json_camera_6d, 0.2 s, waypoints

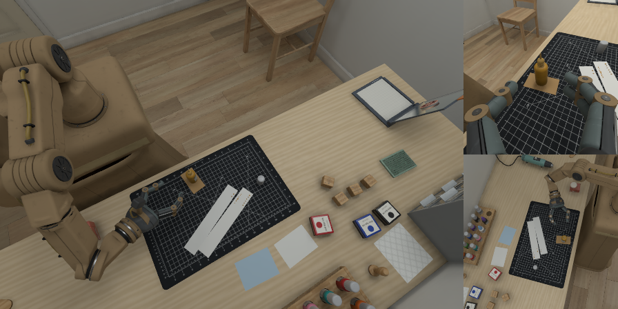R -171 101 610, 51 -55 66, 84 48 -25, 56, tips 0 -36 122, 10 34 123, -10 34 123. Camera 698, -1 -42 -91
{"arm": {"position": [-0.171, 0.101, 0.610], "rotation": [0.186, -0.681, -0.709, 0.839, 0.485, -0.245], "gripper": 0.056, "thumb": [0.000, -0.036, 0.122], "index": [0.010, 0.034, 0.123], "middle": [-0.010, 0.034, 0.123]}}

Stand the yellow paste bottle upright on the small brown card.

{"done": true}
